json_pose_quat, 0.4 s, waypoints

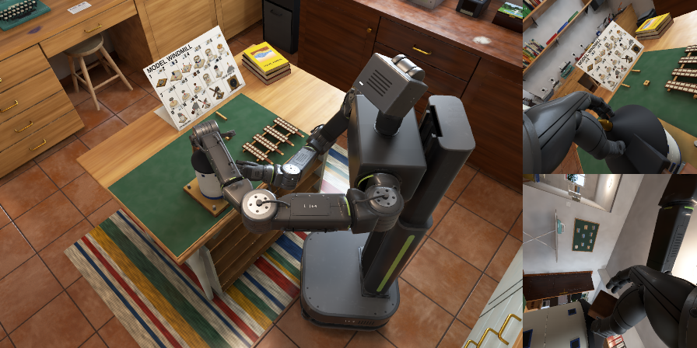R 502 -3 222, 90 -37 -23, 42 59 69, 54, tips 13 6 105, 19 72 106, 6 72 105, -9 35 52, -18 33 48. L 584 -71 251, 1 -1 -100, -53 85 -1, 41, tips 12 -13 104, 20 -66 105, 5 -68 105, -8 -35 53, -18 -33 47. Base. Camera 291 758 1226, 8 -60 -80, -100 -9 -3
{"right": {"position": [0.502, -0.003, 0.222], "rotation": [0.609, 0.435, 0.653, 0.120], "gripper": 0.054, "thumb": [0.013, 0.006, 0.105], "index": [0.019, 0.072, 0.106], "middle": [0.006, 0.072, 0.105], "ring": [-0.009, 0.035, 0.052], "little": [-0.018, 0.033, 0.048]}, "left": {"position": [0.584, -0.071, 0.251], "rotation": [0.002, -0.274, 0.962, -0.004], "gripper": 0.041, "thumb": [0.012, -0.013, 0.104], "index": [0.020, -0.066, 0.105], "middle": [0.005, -0.068, 0.105], "ring": [-0.008, -0.035, 0.053], "little": [-0.018, -0.033, 0.047]}, "base": [0.000, 0.000, 0.000]}

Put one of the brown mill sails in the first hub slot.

{"right": {"position": [0.475, 0.016, 0.222], "rotation": [0.549, 0.434, 0.690, 0.185], "index": [0.019, 0.075, 0.106], "middle": [0.005, 0.073, 0.105], "ring": [-0.008, 0.033, 0.056], "little": [-0.017, 0.033, 0.050]}, "left": {"position": [0.584, -0.070, 0.244], "rotation": [0.000, -0.273, 0.962, -0.001], "gripper": 0.026, "thumb": [0.013, -0.023, 0.103], "index": [0.020, -0.062, 0.105], "middle": [0.006, -0.063, 0.104], "little": [-0.017, -0.033, 0.047]}}
